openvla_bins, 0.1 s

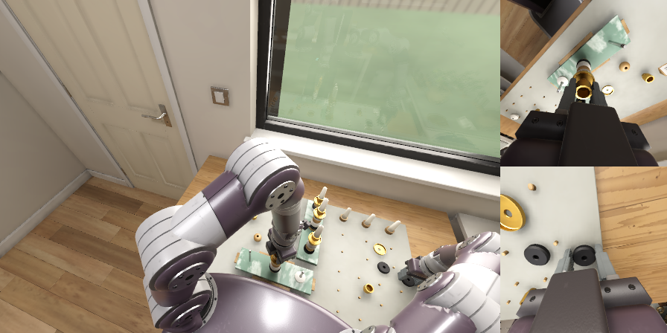R 615 435 792, 0 68 74, 94 25 -23, 43. L 95 300 692, 0 68 74, -36 -69 63, 29. Base. Camera 902, 0 -68 -74

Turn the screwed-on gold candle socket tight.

128 128 128 128 128 128 89 128 128 128 128 142 144 46 128 128 128
